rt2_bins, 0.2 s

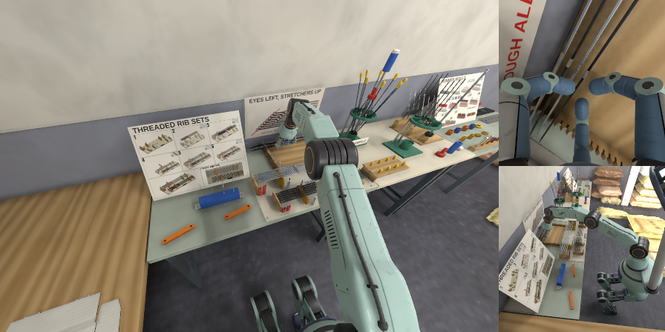R 726 -207 32, 31 0 -95, -95 -1 -31, 20, tips 0 -18 133, 16 9 132, -16 9 133. Base. Head -18 45. Camera 86 185 586, 67 -22 -71, -31 -95 0

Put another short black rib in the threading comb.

0 130 128 119 128 128 128 219 128 128 128 128 128 128 128 128 128 128 128 128 128 128
